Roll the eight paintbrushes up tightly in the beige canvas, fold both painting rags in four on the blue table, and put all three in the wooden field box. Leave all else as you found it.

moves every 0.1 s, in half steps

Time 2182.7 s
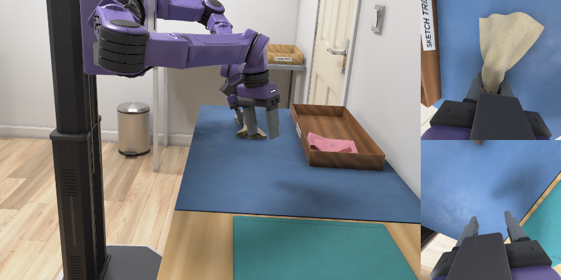C519 R536587517520598499567486427061e458527467 L538617630534594501406534496036e500526701

hold
hold
hold
L499498498502500490500
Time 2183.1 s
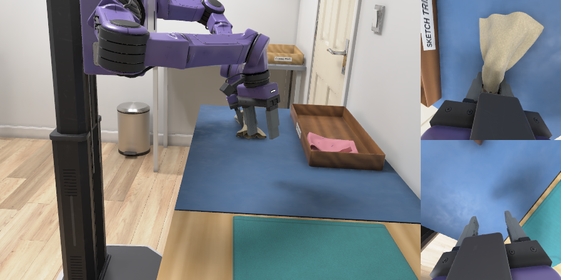C519 R536587517520598499567486427061e458527467 L538616630534594501406534496036e500526701

L500496500501500480500e495512504
L499494498500500473500
L500494500501500470500
L499494498501500470500
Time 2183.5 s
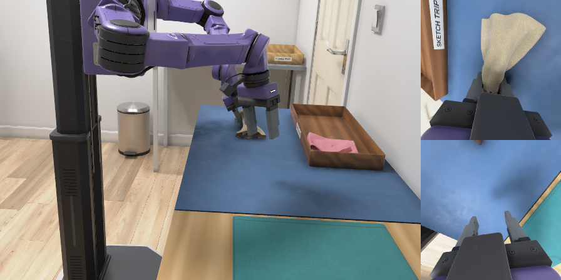C519 R536587517520598499567486427061e458527467 L538616630548588502412548496036e499528702

L500494500502500472500
L499496498501500480500
L500498500
L500500500499500496497
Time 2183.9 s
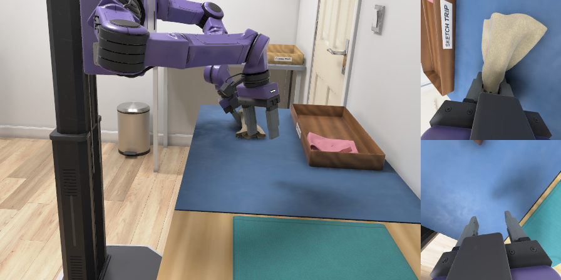C519 R536587517520598499567486427061e458527467 L538615630557582503418557497036e499530701

L500500500499500498509
L500500500500500500497
hold
hold
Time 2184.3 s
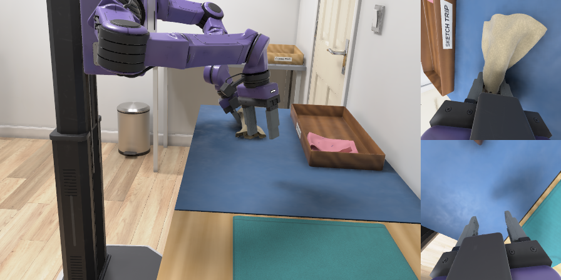C519 R536587517520598499567486427061e458527467 L538615630557582502418557497032e499530701

hold
hold
hold
hold
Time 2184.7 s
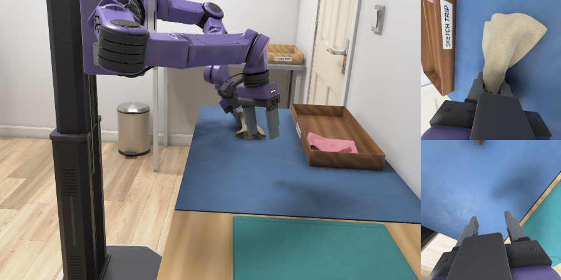C519 R536587517520598499567486427061e458527467 L538615630557582502418557497032e499530701

hold
hold
hold
hold
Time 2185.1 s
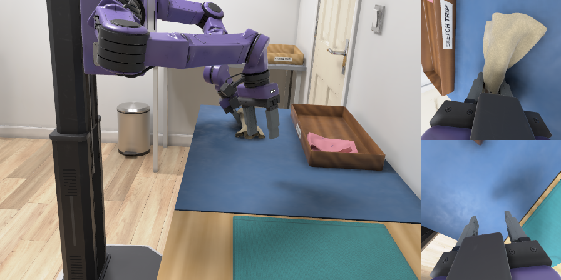C519 R536587517520598499567486427061e458527467 L538615630557582502418557497032e499530701

hold
hold
hold
hold
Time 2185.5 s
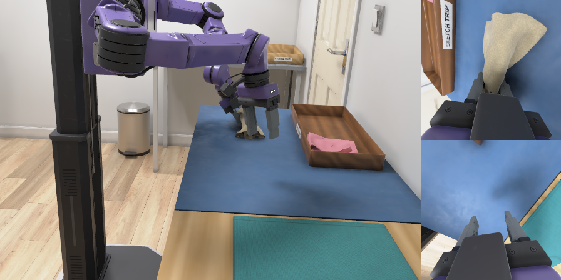C519 R536587517520598499567486427061e458527467 L538615630557582502418557497032e499530701

L500498500499500490500
L500496500501500480500
L500496500500500473500
L500496500501500470500e494530500
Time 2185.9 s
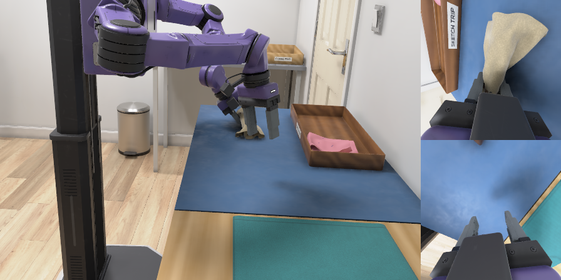C519 R536587517520598499567486427061e458527467 L538615630566575503425566497032e499531701

L498496501501500470500
L498496501501500470500
hold
hold
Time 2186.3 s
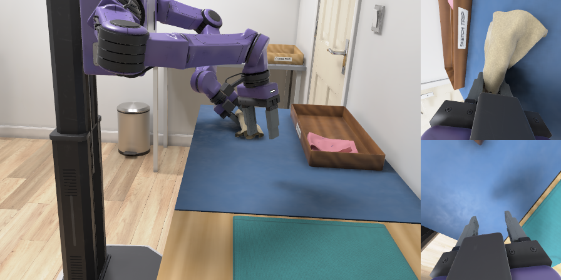C519 R536587517520598499567486427061e458527467 L538614630576565503435576497032e498536701

L500500500500500497500
hold
hold
hold
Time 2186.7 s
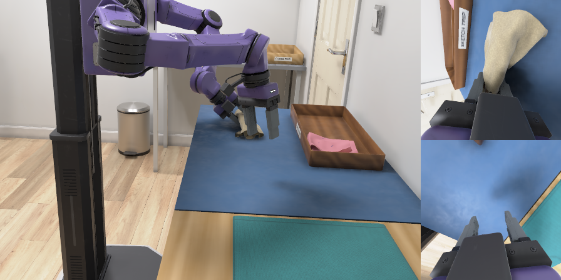C519 R536587517520598499567486427061e458527467 L538614630577564503436577497032e498537701

L502498499
L503496500
L503490500500500497500
L503486500
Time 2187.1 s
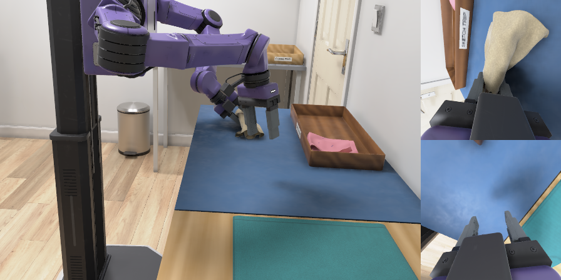C519 R536587517520598499567486427061e458527467 L538614630577564503436577497032e498536701

L504482499500500494500
L506480500500500494500
L507478499499500493500
L507478499500500494500
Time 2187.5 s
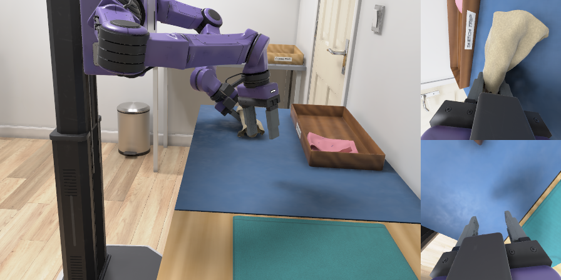C519 R536587517520598499567486427061e458527467 L539610630579562503438579497032e498536701

L507478499500500494500
L508478501
L508478501499500496500
L510480499499500496500
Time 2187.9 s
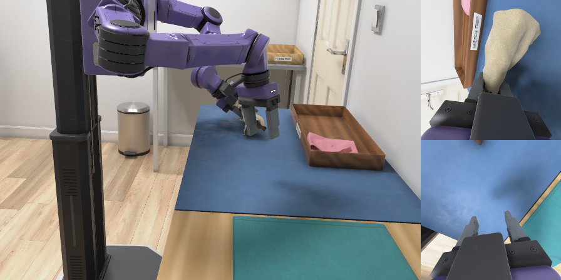C519 R536587517520598499567486427061e458527467 L541606630580559503441580497032e498534702

L509480498
L510480499502500496500
L510480499502500496500
L510480499
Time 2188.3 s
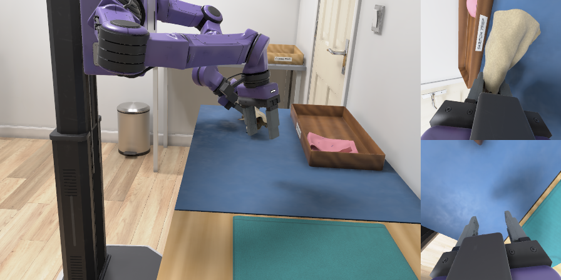C519 R536587517520598499567486427061e458527467 L543603629582558503443582498032e498533702

L510482499500500497500
L508484501500500497500
L506488500500500497500
L503490500
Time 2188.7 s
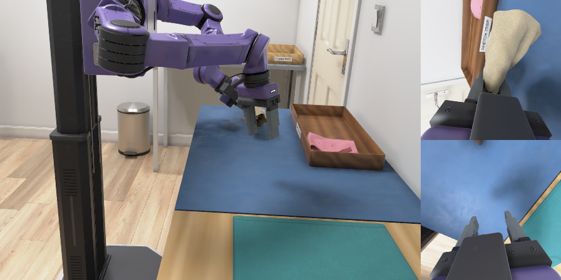C519 R536587517520598499567486427061e458527467 L544601629582556503444583498032e498531702

L503494500
hold
hold
hold
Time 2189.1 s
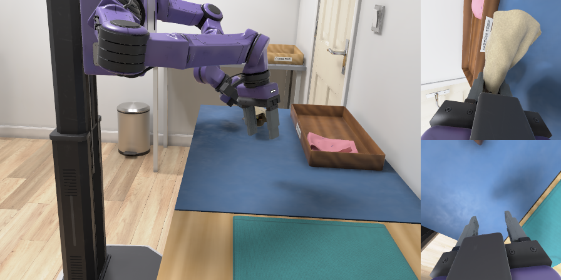C519 R536587517520598499567486427061e458527467 L544600629583556504444583498032e498531702

hold
hold
R500500506502498499500
R502502511504496499503
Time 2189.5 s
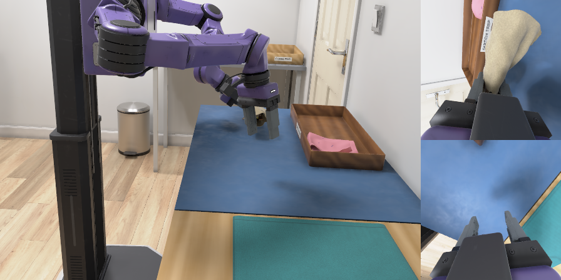C519 R536587518520598499567486427061e458527467 L544600629583556504444583498032e498531702

R503506524507490499500
R505508536511486498504
R506512550516480497500
R507514560520476496503
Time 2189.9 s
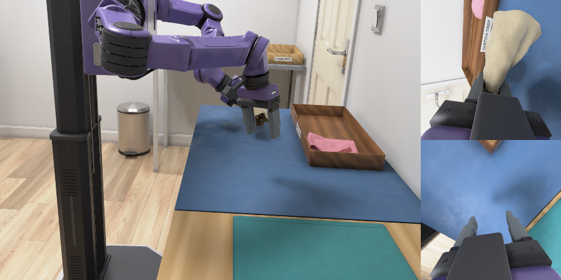C519 R537588524521597508573490433070e459528467 L544600629583556504444583498032e498531702

R508516567522474494500
R508518570524472495503
R508518570524472495500
R508520570524472495503
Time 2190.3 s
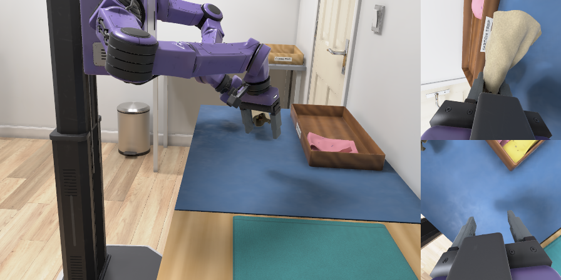C519 R538591536521595525583496445076e462531468 L544600629583556504444583498032e498531702

R508520570522472494500e519532513
R508520570522472494503
R507520569523472496500
R507522569524472495504
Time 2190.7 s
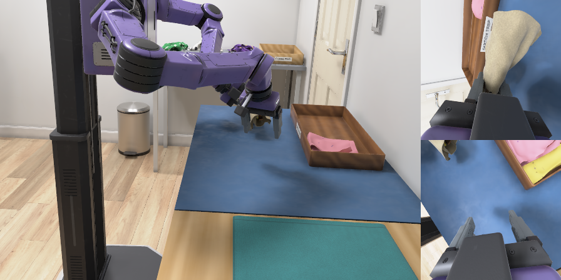C519 R539595548517590540591500459083e466536470 L544600629583556504444583498032e498531702

R507522569524472495500
R507524569523472493503
R507524569523472493500e524540524
R505526567523474493503e522546528
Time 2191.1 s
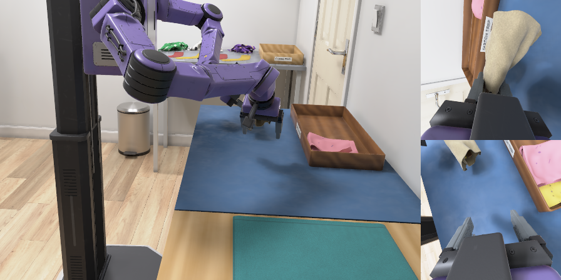C519 R540599559512583554597502475089e470542474 L544600629583556504444583498032e498531702

R505526567523474496500e522550531
R505528567523472496503
R505528567523472496500
R504528565522474494500
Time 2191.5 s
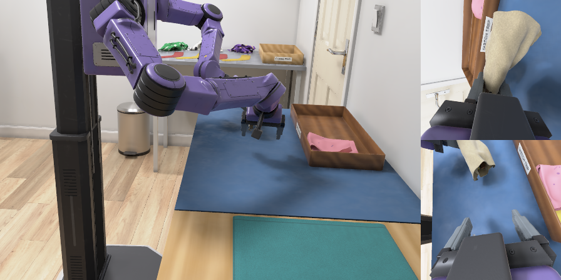C519 R541604571504575566600502492092e474550480 L544600629583556504444583498032e498531702

R503526558520476496500
R502522548517480496503
R502516536513486497500
R501510523509492498500
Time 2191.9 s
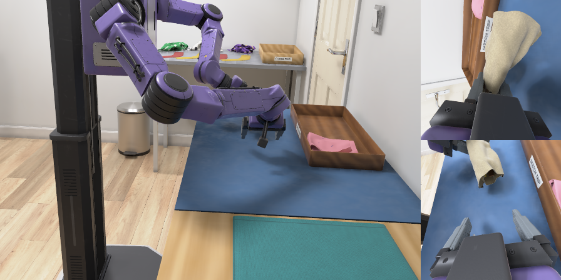C519 R541607579497568573600500503094e478556486 L544600629583556504444583498032e498531702

hold
R501502504502498499500
hold
hold
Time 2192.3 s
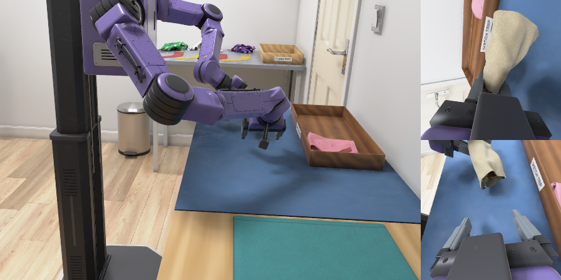C519 R541608580497567574600500504094e478557487 L544600629583556504444583498032e498531702

hold
hold
hold
hold
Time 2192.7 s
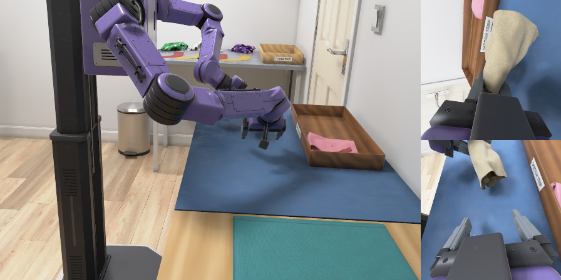C519 R541608580497567574600500504094e478557487 L544600629583556504444583498032e498531702

hold
hold
hold
hold
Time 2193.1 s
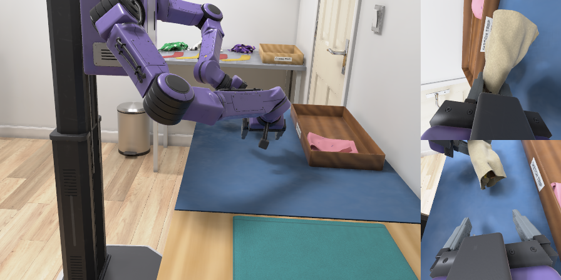C519 R541608580497567574600500504094e478557487 L544600629583556504444583498032e498531702

hold
hold
hold
hold
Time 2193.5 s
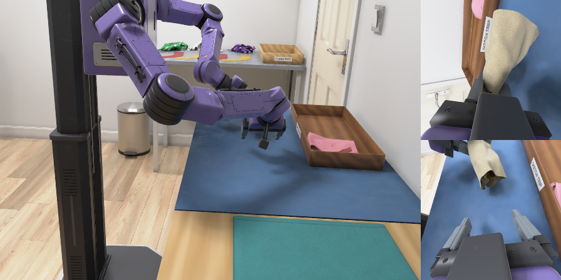C519 R541608580497567574600500504094e478557487 L544600629583556504444583498032e498531702

hold
hold
hold
hold
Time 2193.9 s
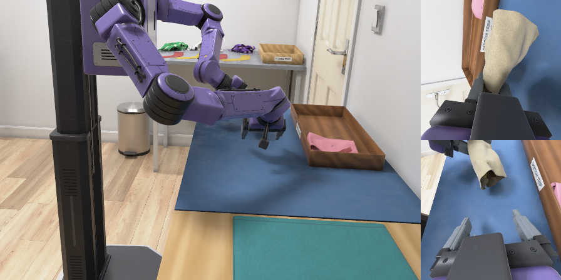C519 R541608580497567574600500504094e478557487 L544600629583556504444583498032e498531702

R499498498 L500498500
R500496500 L501494502
R502494499 L503492500500500500497
R502490499e498502501 L504490502499500498496
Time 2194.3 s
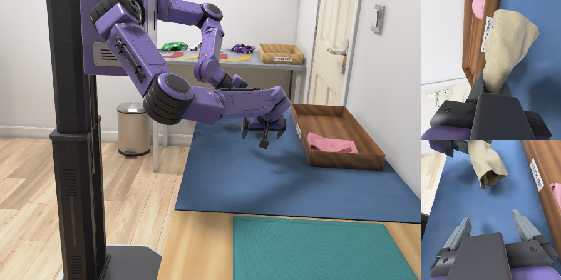C519 R541608580497567574600500504094e478557487 L545600629583556504444583498030e498531702

R503488497 L506488500e495500507
R503486497 L507486502
R504486499 L508484501
R506484498 L510480502500502500496
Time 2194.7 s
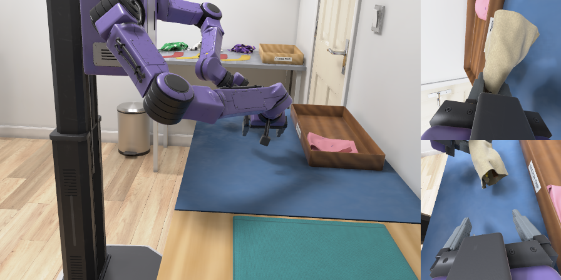C519 R542605579497567574600500504094e478557487 L546597630583556503444583497030e498530703

R507482496500502500500 L513478502500502500509
R510478496 L515478502
R510476496 L518476503
R513476497 L521478503
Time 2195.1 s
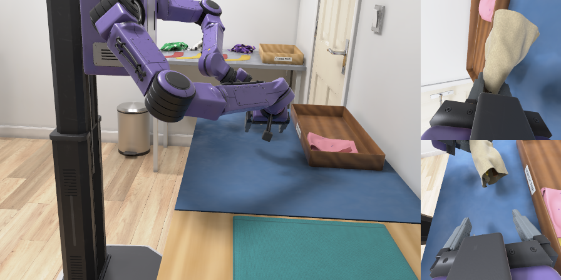C519 R544601579498567574600500504094e479555486 L549594630583556503444583498030e497527704

R516478497 L525478505500502500500
R521478497500502500500 L528480505
R523480499 L529484506
R526484499500504497500 L531486505
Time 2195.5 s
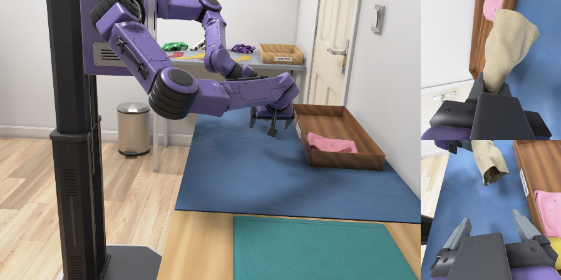C519 R547598578498567574600500503094e481554487 L553591631583556502444583498030e497524705

R527488498499504496500 L532490506
R528490499499506496500e508504509 L531492505500502500500
R528490499499504496500 L534492505
R530492501499504496500 L532492506
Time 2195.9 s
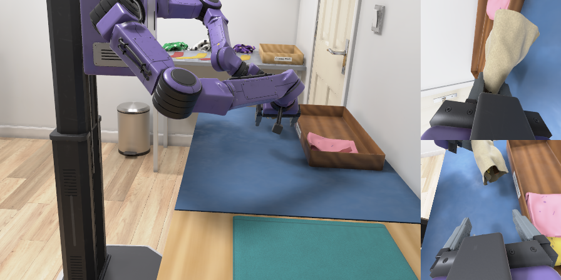C519 R552596578502568574600497500094e483554488 L559589632583556501444583499030e497522705

R531492499499504496500 L534492505
R530494501500504497500 L534494505
R530494501500504497500 L534494505e500500500
R530494501500504497500 L532494504
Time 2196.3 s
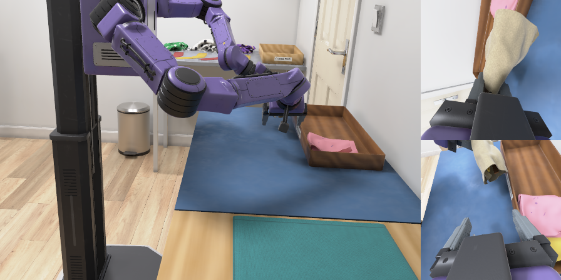C519 R557595578504568574600496498094e485554490 L565588633583556501444583499030e497521705

R530494501499504496500 L532496506
R531496499499504496500 L532496506500502500500
R531496499499504496500 L534496505
R531496499499504496500e513506515 L534496505
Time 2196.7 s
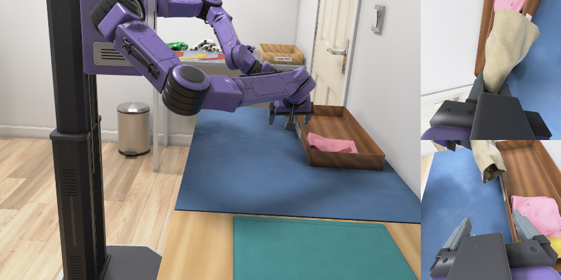C519 R563594578507568573600493496094e487553492 L571588634583556501444583499030e498521704

R530496501499504496500 L532498504
R530498501 L532498504
R531498502500504497500 L532498504500502500500
R531500502499504496500 L534498502
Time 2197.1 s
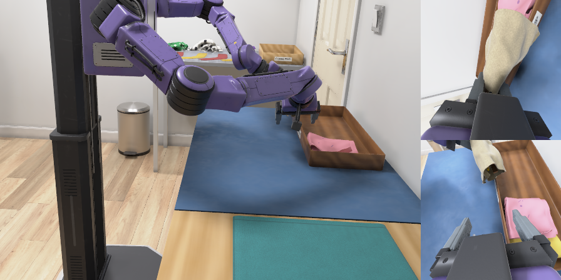C519 R568594579510568573599492494094e490554495 L576588635583556500444583500030e499520703

R530500501 L534500505
R530500501499504496500 L534498505
R530500501499504496500 L534498505500502500500
R531500502499506496500 L532498504
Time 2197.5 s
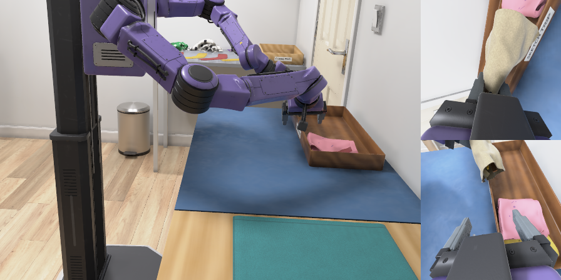C519 R573594579513568572599489492094e492553498 L582588636583556500444583500030e500519702

R531500502 L532500504
R531500502497504497500e514502522 L532500504
R531500502497504497500 L534500502
R530500503499504496500 L534498502500502500500
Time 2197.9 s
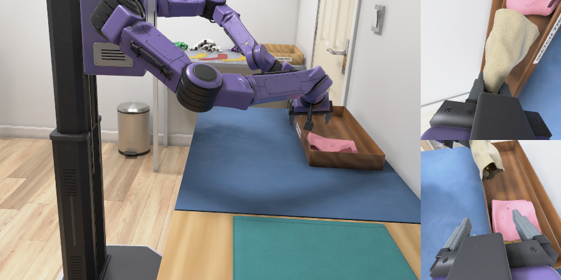C519 R578594579516569571599488490094e495553501 L588588636583556499444583500030e501519700

R531502502499504496500 L534498502
R530500503499504496500 L532498504
R530502503 L532498504501502502500
R530502503500504497500 L533498501
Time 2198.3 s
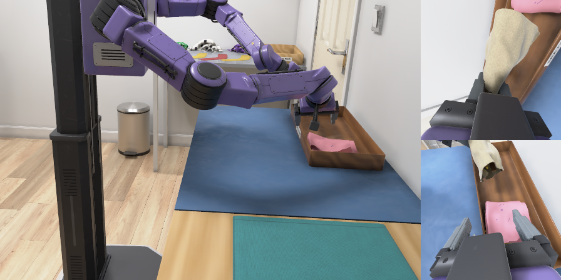C519 R583595580519568570598486488094e497553505 L594588637582557498443582501030e503518697

R531502502499504496500 L534498502e509506486
R530502503499504496500 L533498501
R530500503499504496500 L533498501
R530500503499504496500 L534498500500502500500
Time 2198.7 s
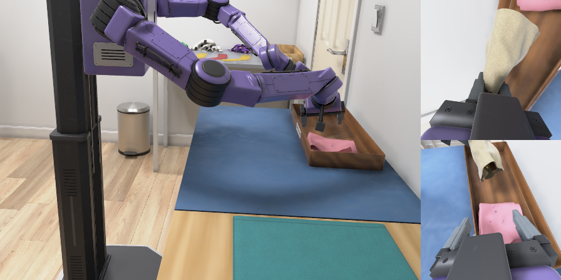C519 R589595581522568570598483486094e499552508 L599588637582557498443582502030e504519695

R530500503499504496500 L534500500
R531502502497504497500 L534502500
R531504505499504496500e513500531 L531502499498500501500
R531504505499504496500 L533504501
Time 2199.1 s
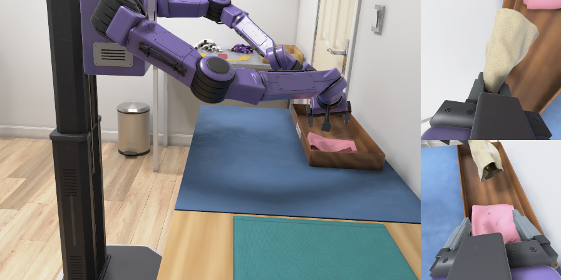C519 R594595581524568569597481484094e502551513 L605588637582558497442582502030e506519691

R529506506499504496500 L531506499
R529506506499504496500 L533508501
R529508506498504494500 L533508498
R527510506498504494500 L531508499501500502500
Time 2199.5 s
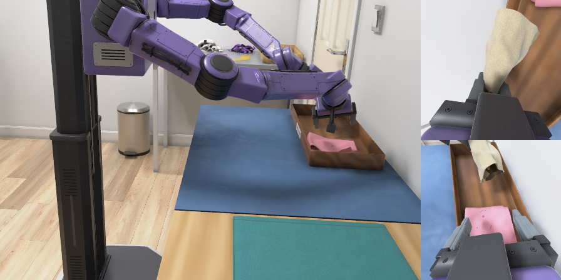C519 R599597582528568568596479482094e504550518 L611590637581558497442582501030e508521687

R525510505499504496500 L527508498
R522510504499504496500 L524506497
R521510506499504496500 L523506499
R518510506499504496500 L523506499
